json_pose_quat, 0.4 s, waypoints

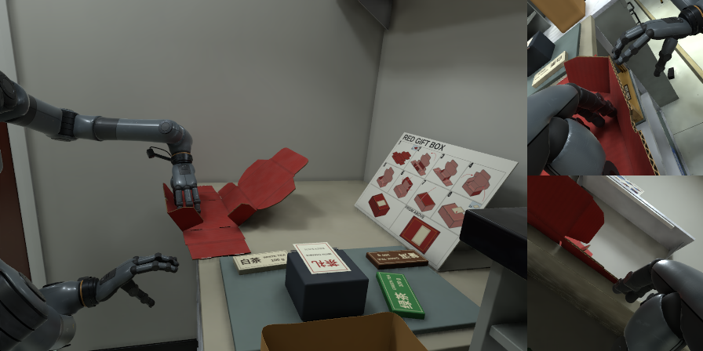R 436 52 790, 89 1 -46, 46 -1 89, 96, tips 17 -13 122, 29 105 124, 6 107 125, -18 107 121. L 502 280 885, -1 1 -100, -12 99 1, 96, tips 17 13 122, 29 -106 123, 6 -107 125, -18 -107 121. Base. Camera 437 -698 1275, 30 91 -27, 95 -30 5
{"right": {"position": [0.436, 0.052, 0.790], "rotation": [0.362, 0.606, 0.603, 0.370], "gripper": 0.096, "thumb": [0.017, -0.013, 0.122], "index": [0.029, 0.105, 0.124], "middle": [0.006, 0.107, 0.125], "ring": [-0.018, 0.107, 0.121]}, "left": {"position": [0.502, 0.280, 0.885], "rotation": [0.002, 0.062, -0.998, -0.004], "gripper": 0.096, "thumb": [0.017, 0.013, 0.122], "index": [0.029, -0.106, 0.123], "middle": [0.006, -0.107, 0.125], "ring": [-0.018, -0.107, 0.121]}, "base": [0.000, 0.000, 0.000]}

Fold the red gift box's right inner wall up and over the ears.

{"right": {"position": [0.436, 0.051, 0.790], "rotation": [0.360, 0.608, 0.605, 0.367], "index": [0.029, 0.107, 0.124], "ring": [-0.018, 0.108, 0.121]}, "left": {"position": [0.525, 0.301, 0.915], "rotation": [0.003, 0.126, -0.992, -0.001]}}
